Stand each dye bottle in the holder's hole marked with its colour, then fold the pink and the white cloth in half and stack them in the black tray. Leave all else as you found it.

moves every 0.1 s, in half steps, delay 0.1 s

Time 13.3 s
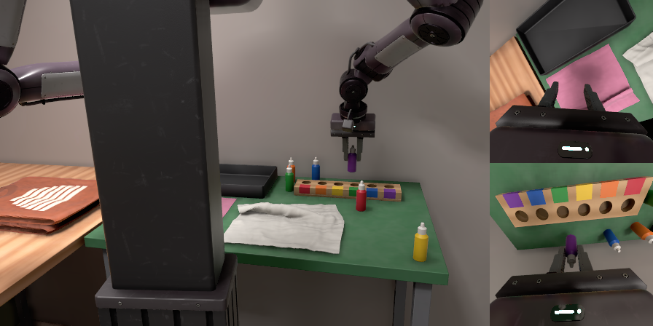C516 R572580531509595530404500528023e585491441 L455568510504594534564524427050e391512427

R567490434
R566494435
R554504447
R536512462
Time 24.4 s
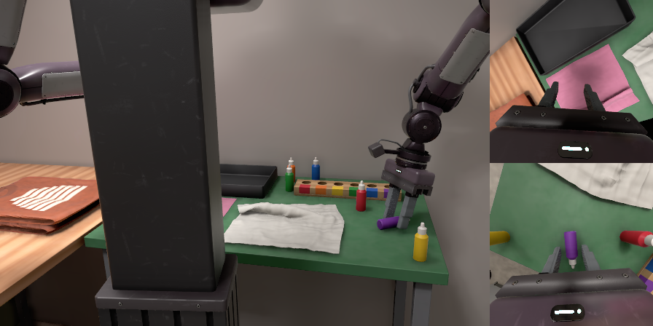C516 R578599465476597493473500596041e598482414 L455568510504594534564524427050e392512427

R497498497490500532500
R497498497490500535500e474526568
R494498497491500531500
R497496500494500523500
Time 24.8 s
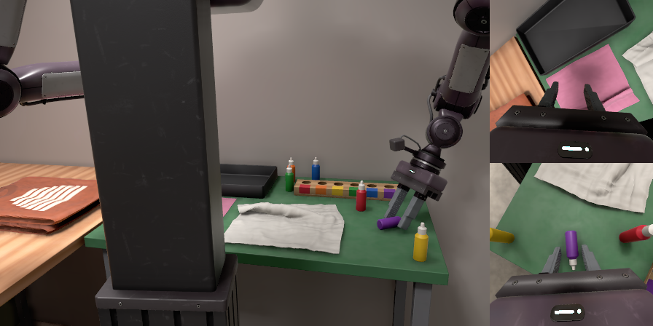C516 R578599464451586486473500596041e593488425 L455568510503594534564524427050e392512427

R489502489491500520500e457518579
R492502489493500518500e438518600
R508496511500500508500e444508589
R514496523503500503500e476492549
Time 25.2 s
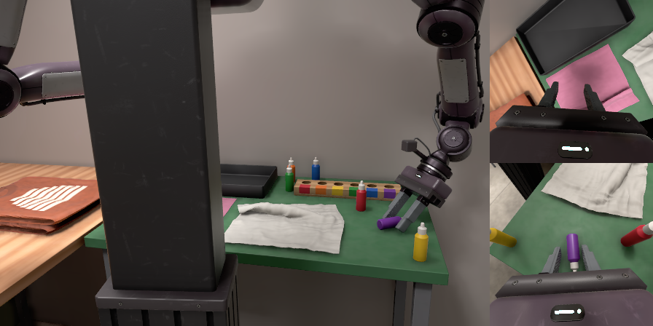C516 R577599463437575482473501596041e584492442 L455568510504594534564524427050e392512427

R503494500497500508500e503484517
R495494480494500508500
hold
R497498491
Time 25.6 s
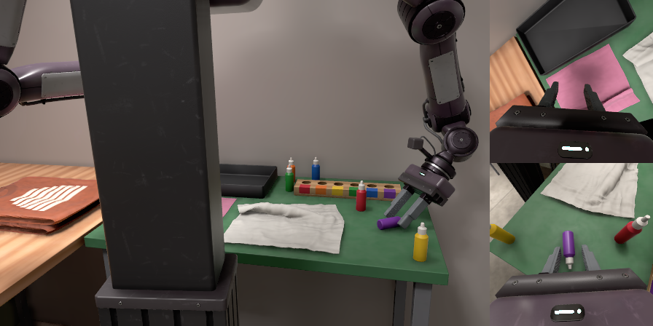C516 R578598466433572481473500596041e582490448 L455568510504594534564524427050e391512427

hold
R496498496
R492498491500498500500
R490498487
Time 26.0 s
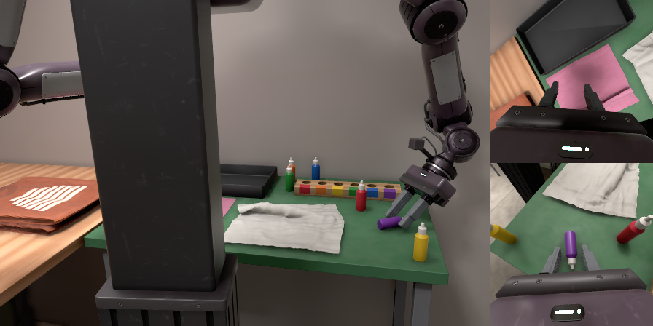C516 R578599465433572481473500596041e582490448 L455568510504594534564524427050e391512427

R493498490
hold
hold
R497498497500500500474
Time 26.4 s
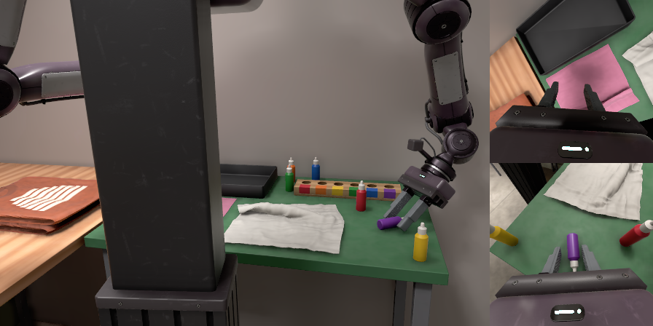C516 R577599463433572481472500596041e583490446 L455568510504594534564524427050e391512427

hold
hold
hold
hold
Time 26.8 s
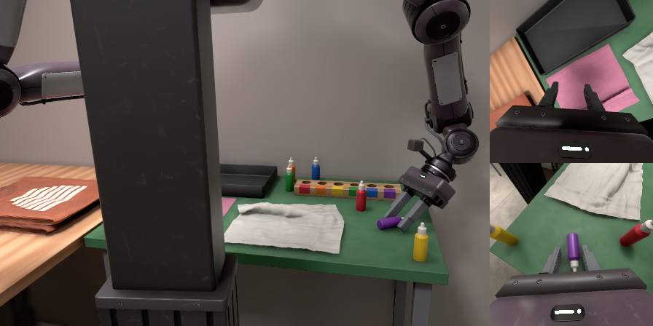C516 R577599463433572481472500596041e583490447 L455568510504594534564524427050e391512427

hold
hold
hold
R494498494
R487498487499502496500
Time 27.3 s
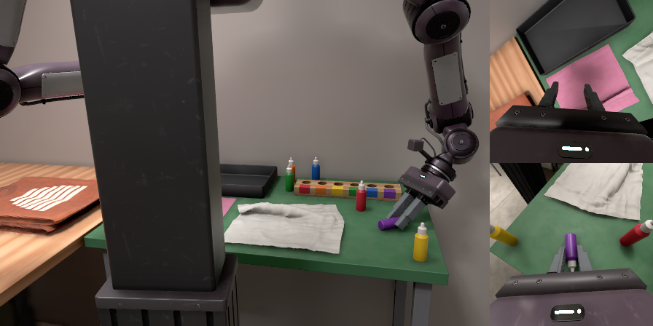C516 R577599463433572481472500596023e583490447 L455568510504594534564524427050e391512427

R494488491502500487500
R504474501506498480500
R514462511510500473500e562454414
R508464511512498472500
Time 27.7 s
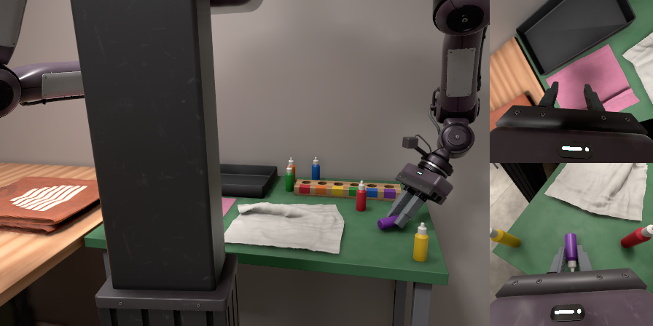C516 R577597463440578481472501596023e592485435 L455568510504594534564524427050e391512427

R506470514514490472500
R504476518513484473500
R505478523513480473500
R507480524514478475500
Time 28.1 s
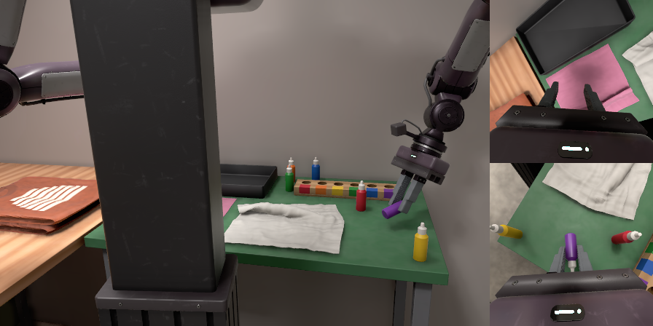C516 R580590466459590486466499594023e601475423 L455568510504594534564524427050e392512427

R508478523514478475500
R510478524514478472500
R510478527514478472500
R510480530514478475500
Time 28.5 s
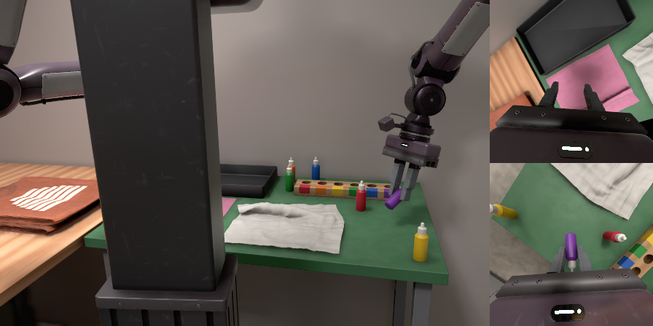C516 R582586471481598491450498587023e603470421 L455568510504594534564524427050e392512427

R510482530516476476500
R508486528519476479500
R508488531520476483500
R507488533520474483500
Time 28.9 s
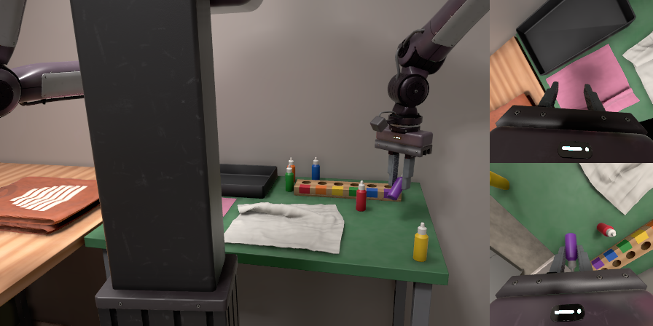C516 R584582478499600501435499576023e604468421 L455568510504594534564524427050e392512427

R505488534521474482500
R507490535521474482500
R508492534520474483500
R507492535521474485500
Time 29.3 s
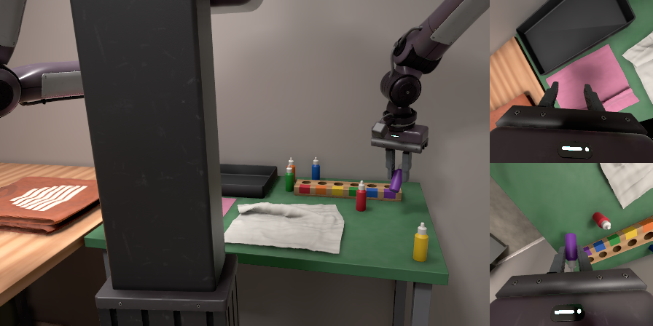C516 R587580486511598517421498562023e605466419 L455568510504594534564524427050e392512427

R505490537523474483500
R504492535523474483500
R505494540524474487500
R505494542527476490500
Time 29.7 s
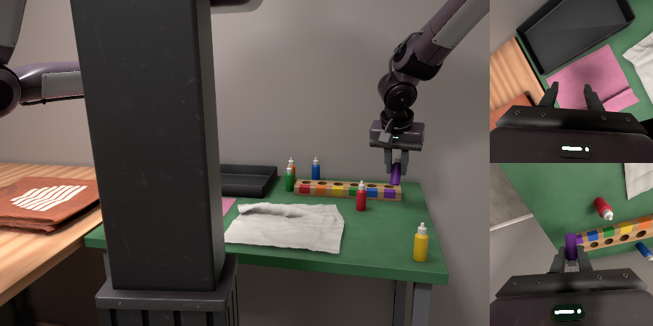C516 R588579495517592536410500544023e605465418 L455568510504594534564524427050e392512427

R504496544528476492500
R501498541527474493500
R501496538527474493500
R501498533527476493500
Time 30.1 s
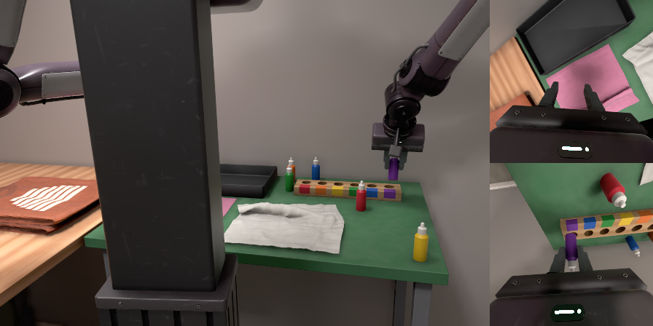C516 R590579504514582556404499526023e605467417 L455568510504594534564524427050e392512427

R501502527524480493500
R500508523518486496500
R497522514
R499526507
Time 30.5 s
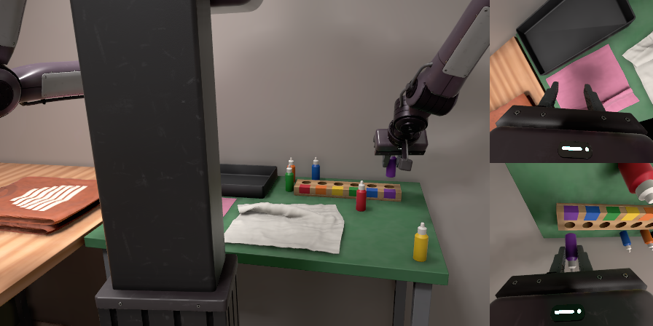C516 R590580511508570571401500511023e603472417 L455568510504594534564524427050e392512427

R500516503
R500506500
hold
R496498499
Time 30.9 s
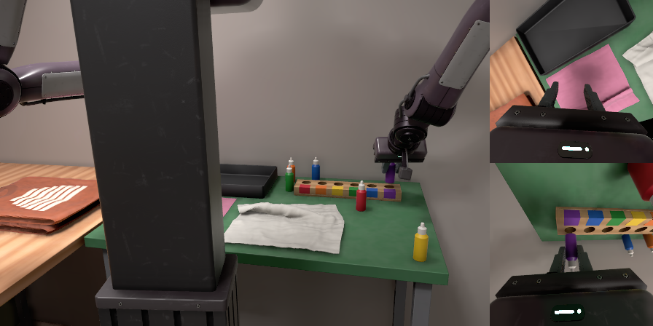C516 R591584512507570571401500511023e601476418 L455568510504594534564524427050e392512427

hold
hold
R499498499
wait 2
R497504497
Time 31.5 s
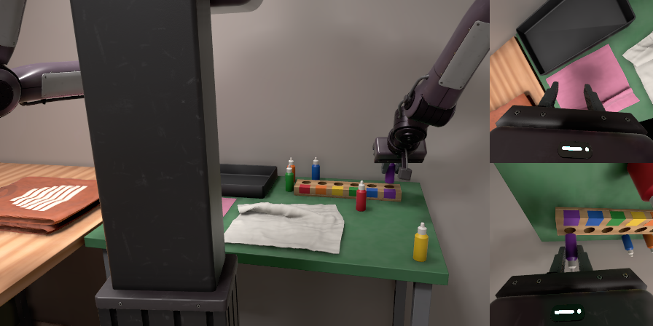C516 R590584512507570571401500511023e601476419 L455568510504594534564524427050e392512427

R497512497
R500518497
R500520497
R499524499
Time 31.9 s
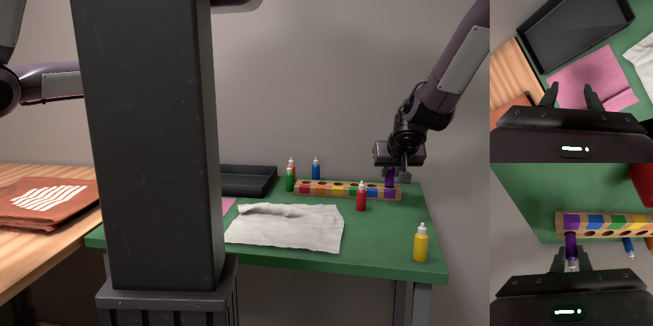C516 R590587512507570571401499511023e600478419 L455568510504594534564524427050e392512427

R497526497e489518514
R497514497
hold
hold
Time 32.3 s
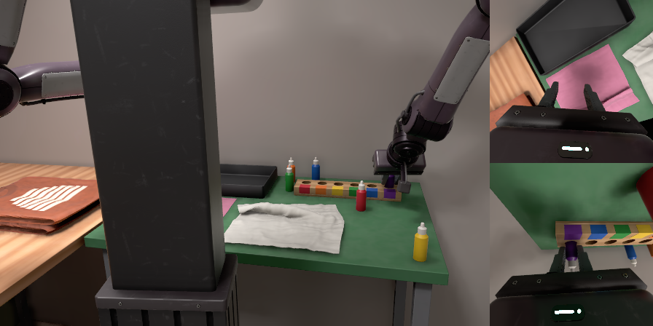C516 R590592512507570571401499511023e598481421 L455568510504594534564524427050e392512427

hold
hold
R499498496
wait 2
R497498494500498500510
hold
R499498496499500499500
hold
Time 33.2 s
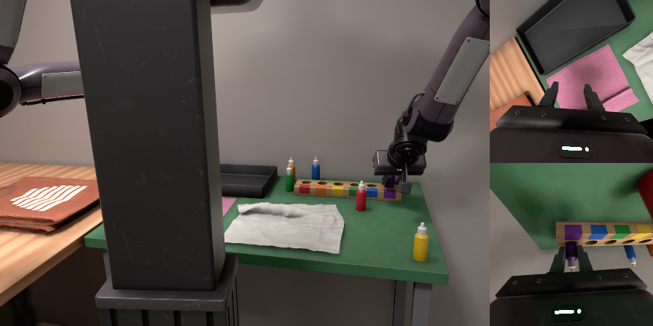C516 R591592512507569572401499510023e598481421 L455568510504594534564524427050e391512427

hold
hold
R497486500
R497466500
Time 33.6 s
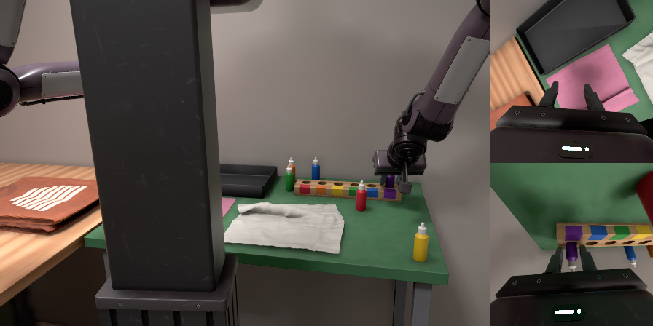C516 R591592512507570571401500510033e598481421 L455568510504594534564524427050e391512427

R497442494
R496422484
R493426465497502500518
R489450441491504503500
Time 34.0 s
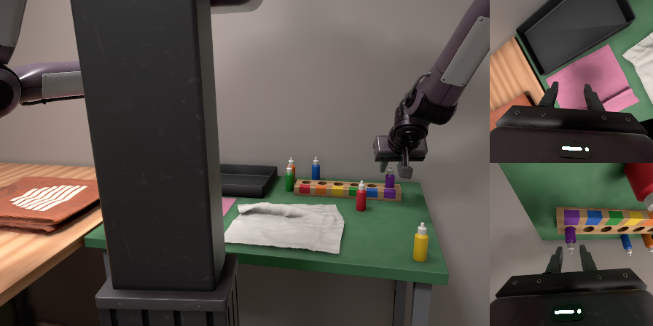C516 R590580511508570571401500510033e603472417 L455568510504594534564524427050e391512427

R487478418486504503500
R487494404483506503500
R485504397482506504500
R484506395483506503500
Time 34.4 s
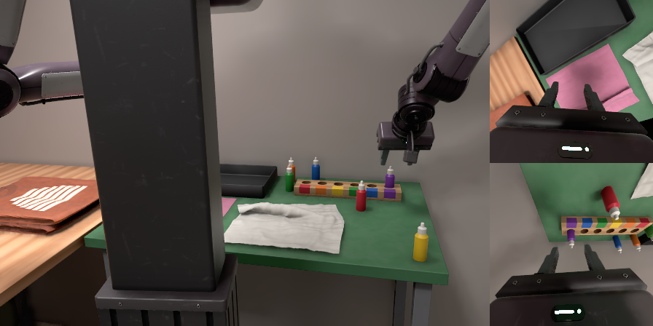C516 R588574494509577564401500514051e607459412 L455568510504594534564524427050e392512427

R484504395483506503500
R484504392483506503500
R484504392483506503500
R484504392483506503500
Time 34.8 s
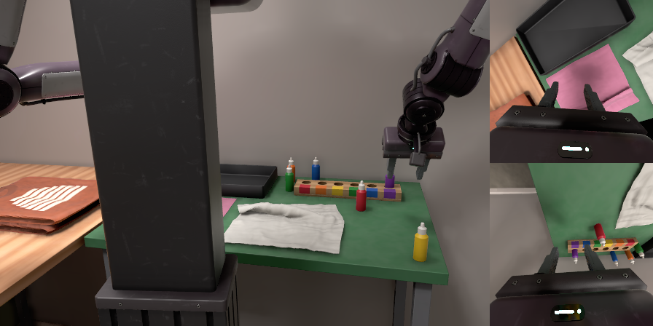C516 R585575471510585553402499519051e608450409 L455568510504594534564524427050e392512427

R485504394483506503500
R482504394483506503500
R484504395483506503500
R484504401484506504500
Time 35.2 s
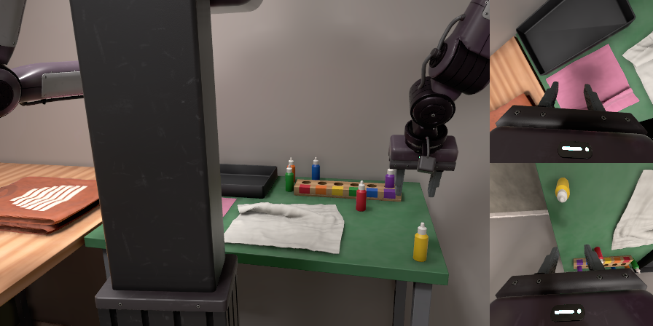C516 R581576448510591540403500524051e608445408 L455568510504594534564524427050e392512427

R488502419486504503500
R491500445490502501500
R493500467494502500500
R496500482
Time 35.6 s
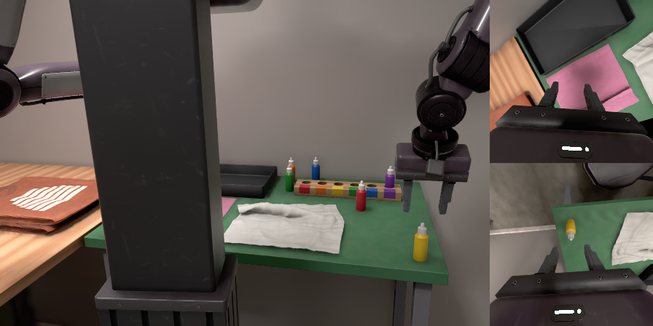C516 R579577430509595531404500527051e608443408 L455568510504594534564524427050e392512427

R497500491
hold
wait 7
R497500500
hold
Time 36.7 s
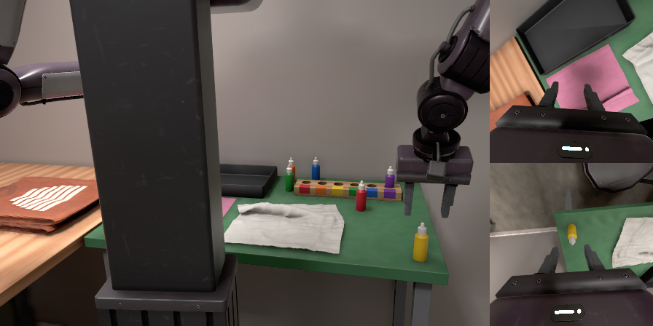C516 R579577428509595530404501527051e608444408 L455568510504594534564524427050e392512427

hold
hold
R497514500
R499532501500500500486
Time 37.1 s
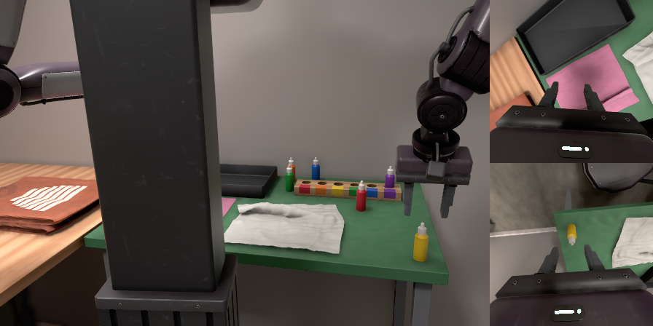C516 R578578428509595530404501527051e608444408 L455568510504594534564524427050e392512427

R499548504
R499554507501500501500
R497546506
R497532503
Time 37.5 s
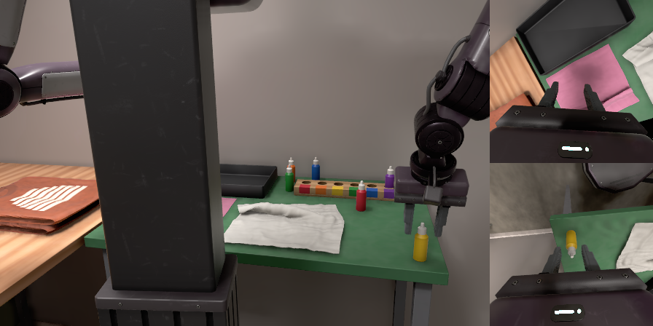C516 R579588430508595530404500527036e607453407 L455568510504594534564524427050e392512427

R497518500
R499510499
hold
hold
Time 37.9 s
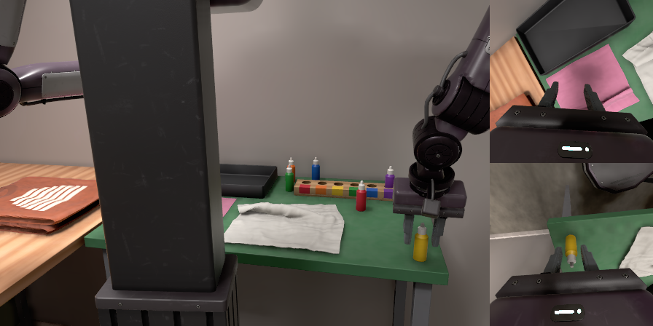C516 R578593430508595530404500527037e606458406 L455568510504594534564524427050e392512427

R499498499500500500479
hold
hold
hold
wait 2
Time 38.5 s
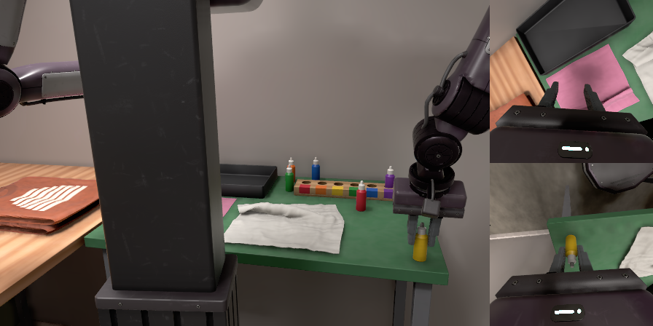C516 R578593430508595530404500527023e606458406 L455568510504594534564524427050e392512427

hold
R499498499500500500492
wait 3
R499478499
R497452500
R497428503
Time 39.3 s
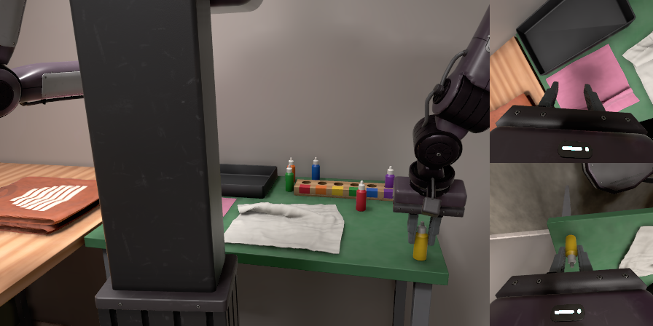C516 R578591430508595530404499527023e607456406 L455568510503594534564524427050e392512427

R496414513
R488420540
R482438568
R479464588
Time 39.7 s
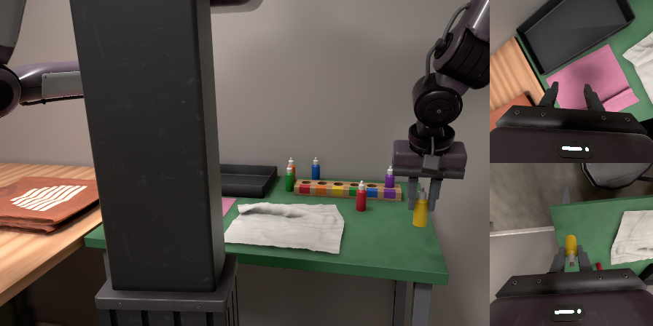C516 R578574435508595530404500527023e608441408 L455568510504594534564524427050e392512427

R478486597
R477496602
R477498602500502500500
R478498600
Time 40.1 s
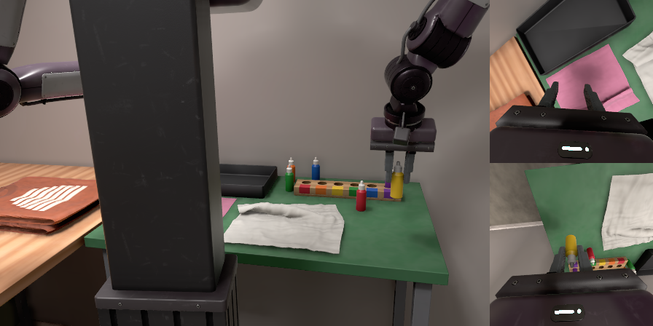C516 R573570456508595530404499527023e608442409 L455568510504594534564524427050e392512427

R477496599
R477496599e488572537
R477498599499500499500
R477496602
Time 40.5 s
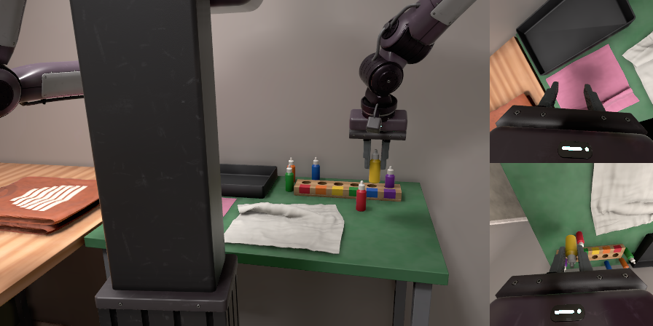C516 R569570478508595530404499528023e607457414 L455568510504594534564524427050e392512427

R477498599
R477498599
R475498597
R478508589
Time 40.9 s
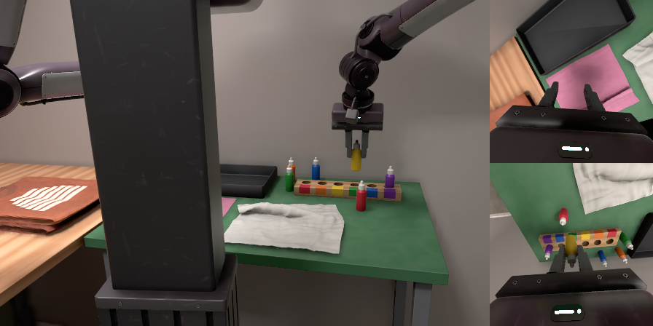C516 R564569501509595529404500528023e602472425 L455568510504594534564524427050e392512427

R481520580
R485542559
R490558538
R494554517e476522524
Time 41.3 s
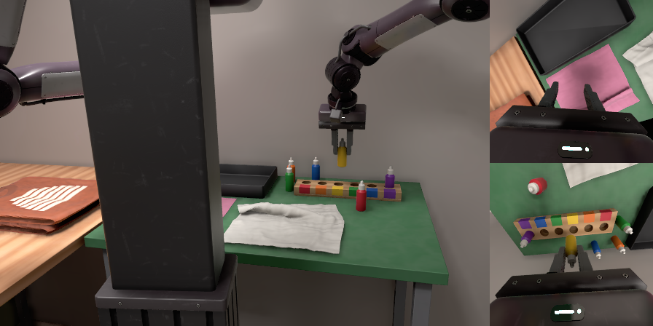C516 R561575519509595529404500528023e593482438 L455568510504594534564524427050e391512427

R499538504
R500520497
R500510494
hold
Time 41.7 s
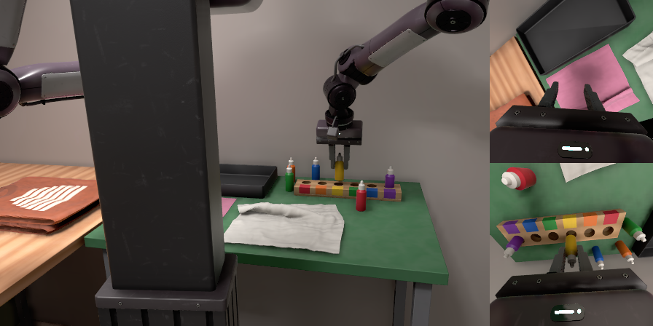C516 R560584522509595529404500528023e590486440 L455568510504594534564524427050e391512427

hold
hold
R499498499
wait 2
R497502497
R494508497
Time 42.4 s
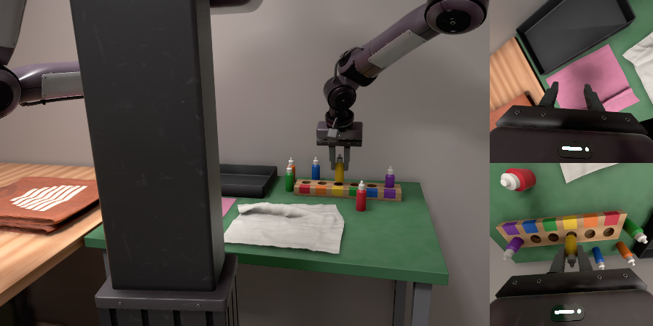C516 R560585521509595530404500528023e590486440 L455568510504594534564524427050e392512427

R496514499
R499518499
R497524497
R499524496
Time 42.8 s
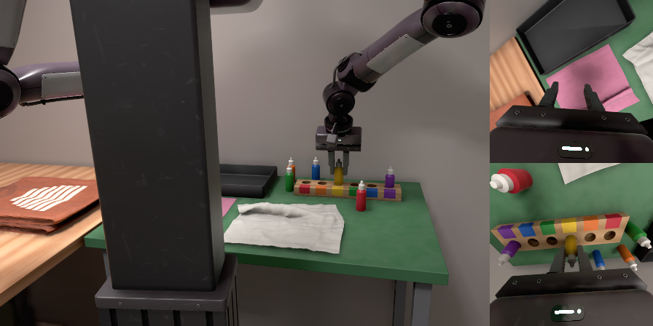C516 R560588522509595530404500528023e588487441 L455568510504594534564524427050e392512427

R497514497
hold
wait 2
R500498497500500500510
hold
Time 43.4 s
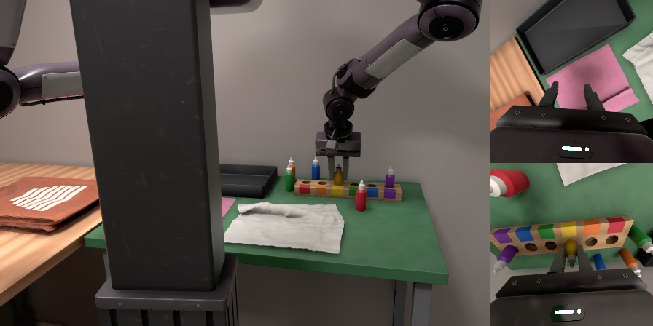C516 R559591521509595530404500528023e587489441 L455568510504594534564524427050e392512427

hold
hold
hold
hold
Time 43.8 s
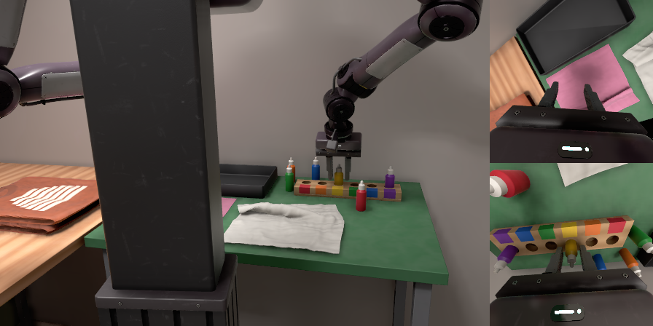C516 R560591521509595529404500528033e587489441 L455568510504594534564524427050e392512427

R499490499
R499472499
R494450500
R484432501
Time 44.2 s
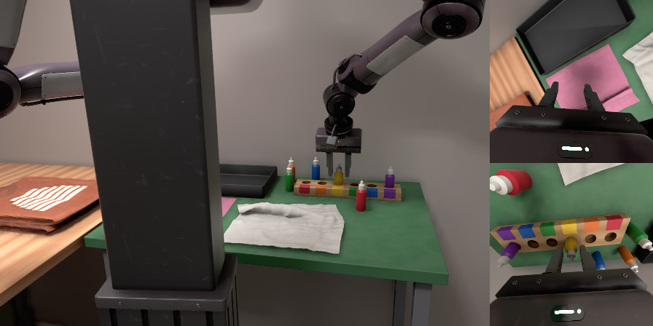C516 R559587521509595530404500528033e588488441 L455568510504594534564524427050e392512427

R466434505500500500518
R435454511e481504530
R412474513
R405488515
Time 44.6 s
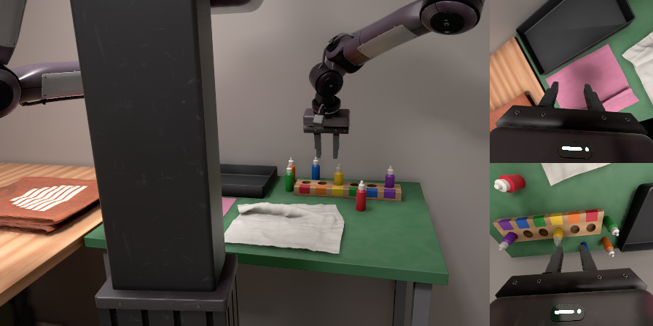C516 R549576523508595530404500528036e588486443 L455568510503594534564524427050e392512427

R409494513
R416494512
R438500508
R465510504
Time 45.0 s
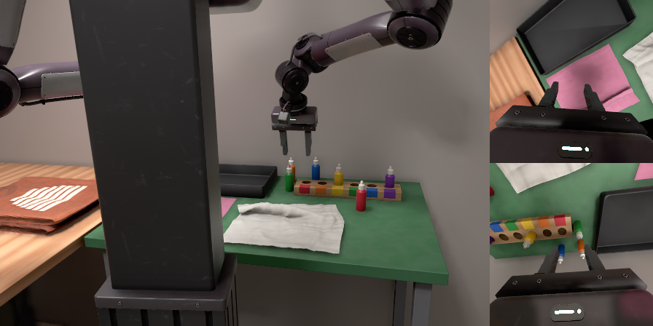C516 R532574526509595529404500528051e578492450 L455568510504594534564524427050e391512427

R486514500
R494508500
R499504499
R499500499
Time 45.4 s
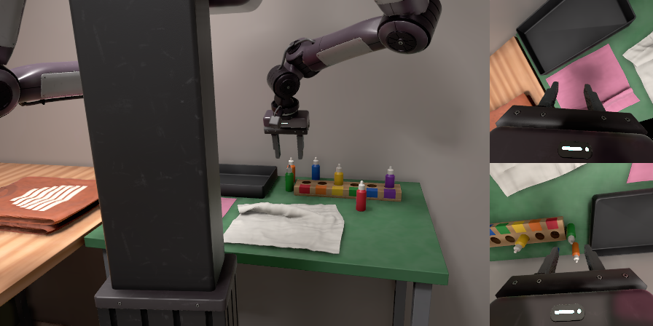C516 R527577527509595529404500528051e574494452 L455568510504594534564524427050e391512427

hold
hold
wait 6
R501516499
R503534500500500500486e493500507
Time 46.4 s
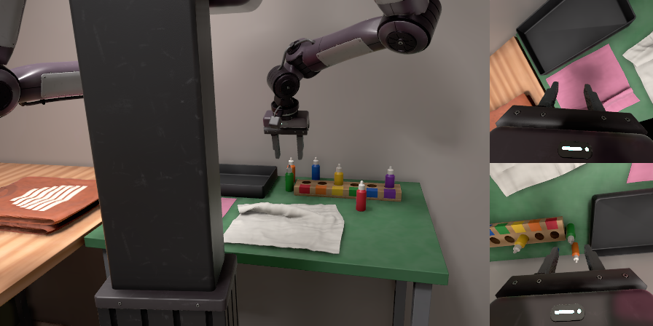C516 R527577527509595530404500528051e574494452 L455568510504594534564524427050e391512427

R501550501e487502510
R501554504
R500548500500498500500
R500534500
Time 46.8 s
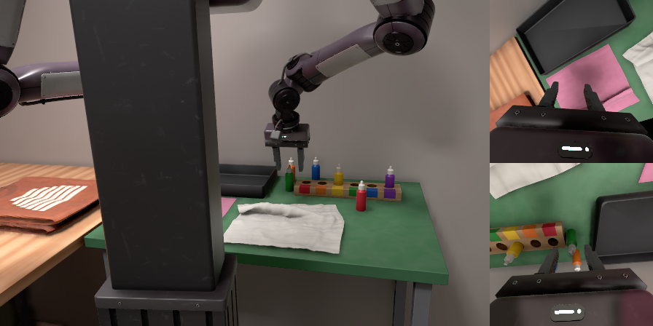C516 R528587528509595529404500528051e572495453 L455568510504594534564524427050e391512427

R499518499
R501508499
hold
hold
